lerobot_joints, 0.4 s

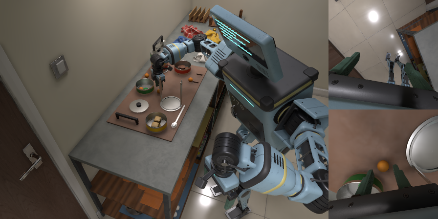R joints -29 78 42 104 -99 83 1, 331 -579 64, 0 0 -100, -8 100 0, 47. L joints 128 52 -77 89 100 -115 40, 498 340 358, 0 0 -100, 0 -100 0, 110. Torso joints 447. Base. Camera 779 627 1077, -27 -67 -69, -92 40 -4
{"right_j1.pos": -29.1, "right_j2.pos": 77.9, "right_j3.pos": 42.3, "right_j4.pos": 104.1, "right_j5.pos": -99.4, "right_j6.pos": 83.1, "right_j7.pos": 1.4, "right_grip.pos": 42, "left_j1.pos": 127.7, "left_j2.pos": 52.0, "left_j3.pos": -77.4, "left_j4.pos": 88.8, "left_j5.pos": 100.3, "left_j6.pos": -114.9, "left_j7.pos": 40.3, "left_grip.pos": 100, "t1.pos": 446.7, "forward.pos": 0.0, "left.pos": 0.0, "turn_left.pos": 0.0}

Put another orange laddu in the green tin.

{"right_j1.pos": -29.9, "right_j2.pos": 80.2, "right_j3.pos": 35.8, "right_j4.pos": 101.9, "right_j5.pos": -99.4, "right_j6.pos": 75.6, "right_j7.pos": 1.8, "right_grip.pos": 37, "left_j1.pos": 127.7, "left_j2.pos": 52.0, "left_j3.pos": -77.3, "left_j4.pos": 88.8, "left_j5.pos": 100.3, "left_j6.pos": -114.9, "left_j7.pos": 40.3, "left_grip.pos": 100, "t1.pos": 446.7, "forward.pos": 0.1, "left.pos": 0.0, "turn_left.pos": 0.0}
